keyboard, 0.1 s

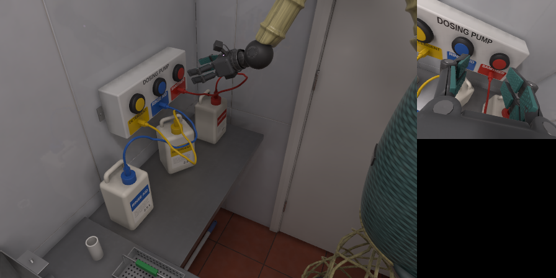R -31 474 969, -78 44 44, 45 -9 89, 70. Camera 898, 0 63 78, 100 0 0

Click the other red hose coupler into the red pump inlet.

esc
